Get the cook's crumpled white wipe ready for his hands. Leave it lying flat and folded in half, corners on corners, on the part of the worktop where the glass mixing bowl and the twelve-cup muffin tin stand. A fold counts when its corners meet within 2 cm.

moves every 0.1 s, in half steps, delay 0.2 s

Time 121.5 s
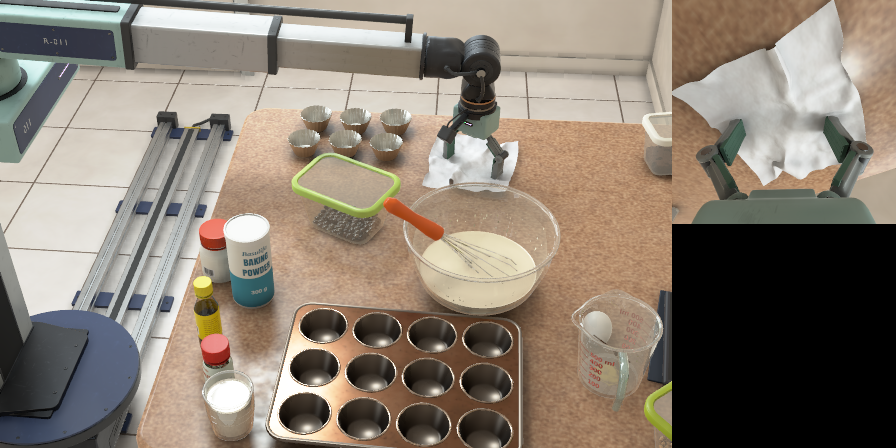C539 R561772624500600500423500564096e536714627

R500454500500506500500
R497442501500516500500
R496446503500526500500
R498458504500536500500
R497464505500540500500
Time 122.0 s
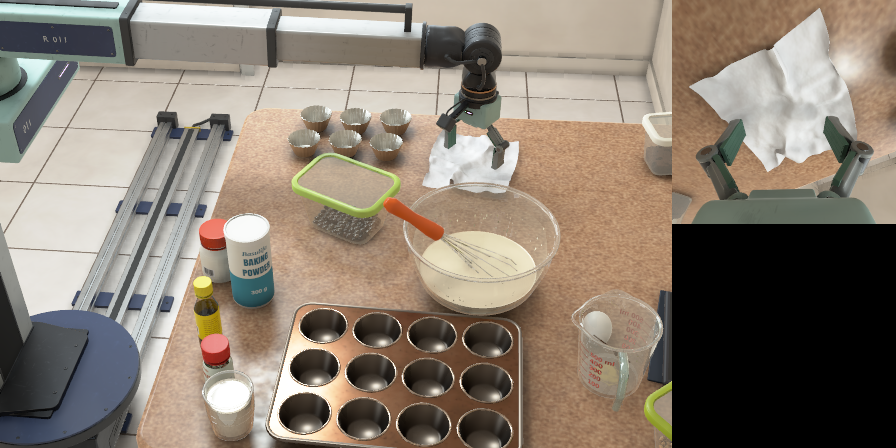C539 R561765624500600500426500568096e536708627

R496466504500542500500
R496468504500542500500
R496468504500542500500
R497468505500544500500
R497466505500544500500
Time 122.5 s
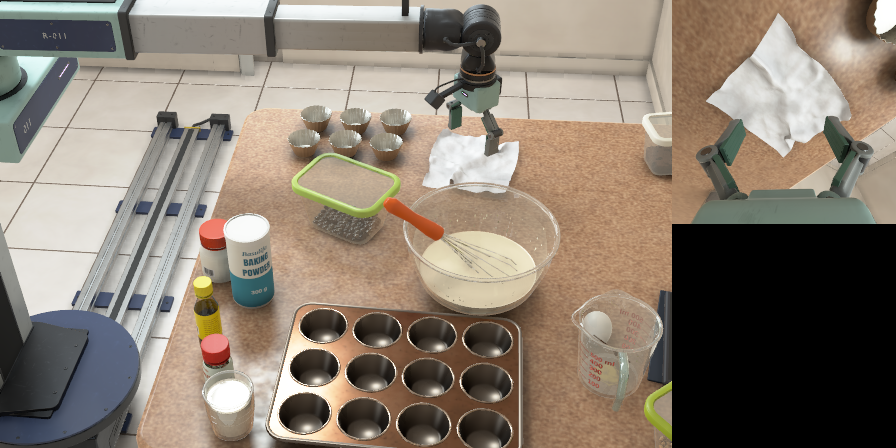C539 R560757625500600500450500587096e535701627

R496468504502542501500
R496468504502542501500
R496470504500542500500
R498470504500540500500
R498474504500534500500
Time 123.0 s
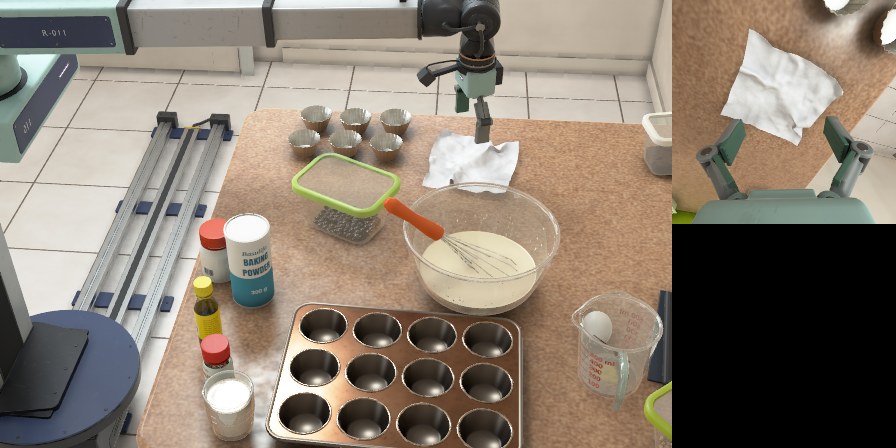C539 R559750626500600501480499598096e535695628

R498478504500526500500
R497488501500516500500
R497494501
hold
hold
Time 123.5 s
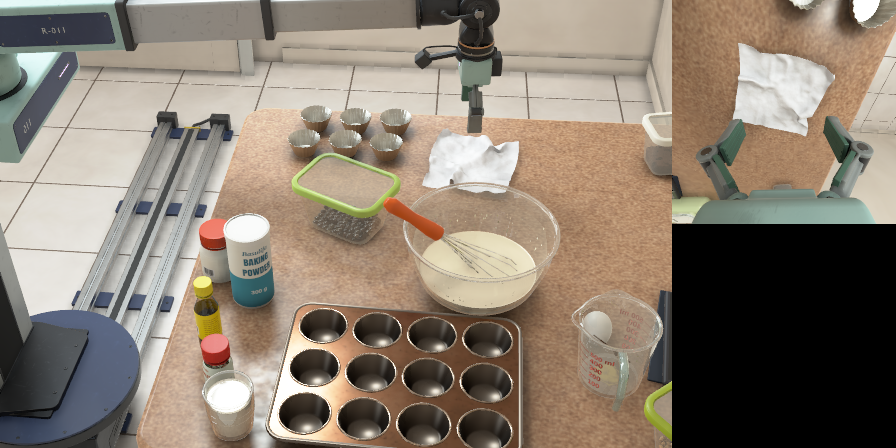C539 R559745627500600500501500600096e534690629

R503510499500504500490
R504520500500510500468
R507534499500518500500
R510544498500524500460
R510552498500528500467
R511556496500530500470
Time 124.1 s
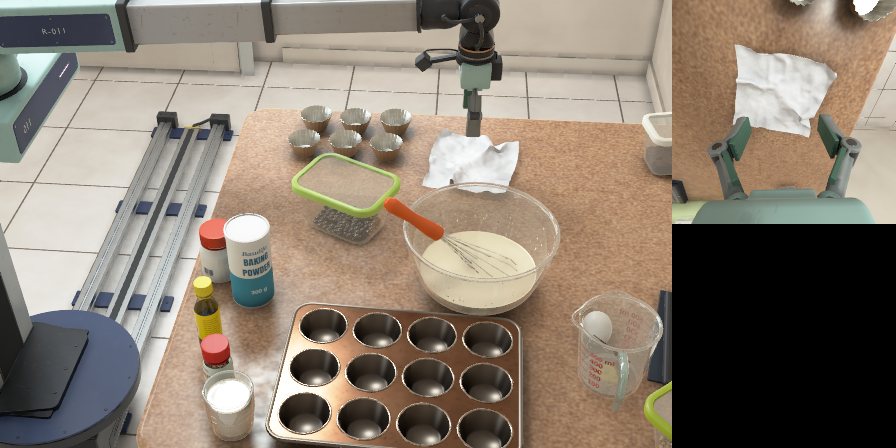C539 R559748626500600501507499600073e534692629

R510554498500530500500
R507550499500526500497
R504548500500518500500
R503550499
R503548499
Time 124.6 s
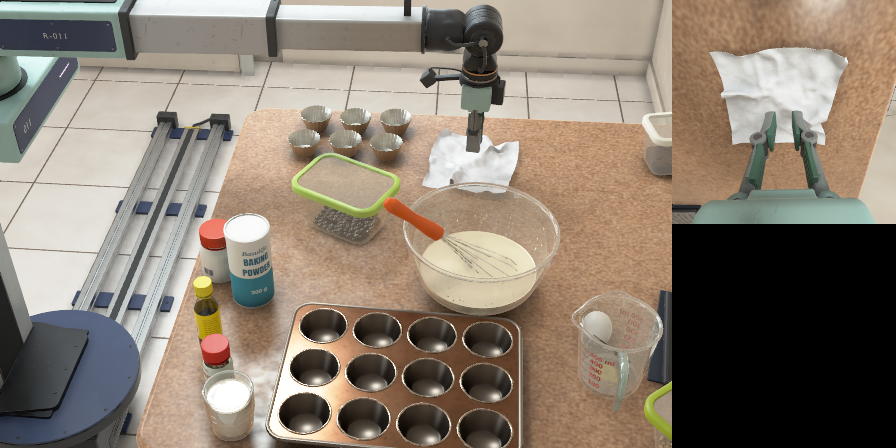C539 R561759626500600500528499596021e536702628

R503540504
R505526518500498500500
R509514536500494500500
R514506552500490500500
R519506561500488500500
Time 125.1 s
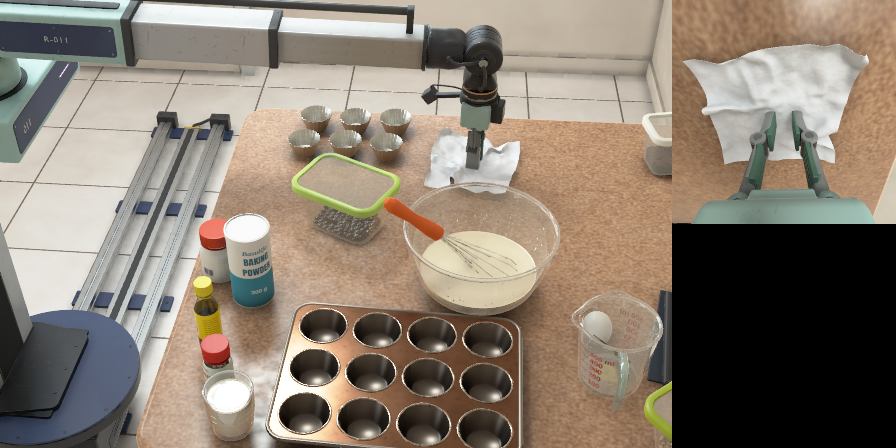C539 R562768627500600500531500595021e537711629

R519506565500488500500
R520504568500488500500
R520504568502488501500
R520504568502488501500
R520504568502488501500
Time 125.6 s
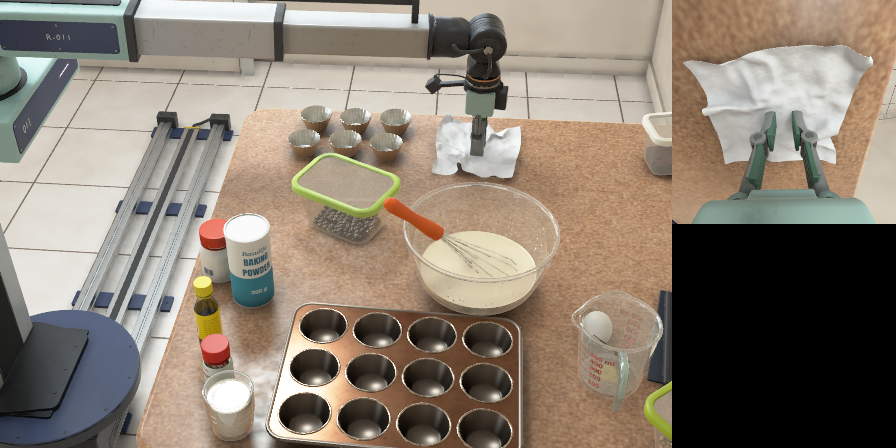C539 R565768637500600500525500597020e540711640

R520504568500490500500
R518504563500490500500
R515504555503490499524
R512502539513494497500
R506500528524496496540
